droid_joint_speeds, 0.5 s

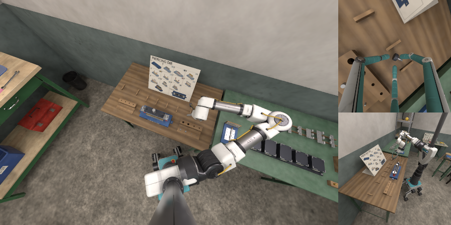R joints 143 75 -138 137 -106 80 -21, 412 -321 44, 31 -18 -93, -17 -98 13, 36, tips 0 -24 200, 21 12 200, -21 13 200. Torso joints 260. Base. Camera 133 -24 939, 36 -9 -93, -26 -97 0

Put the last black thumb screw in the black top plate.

[-0.25, 0.00, 0.12, -0.04, -0.12, -0.05, 0.03, 0.80, 0.000, 0.000, 0.000, 0.000, 0.000, 0.000, 0.000, 0.000, 0.000, 0.001, 0.000, 0.000, 0.000]
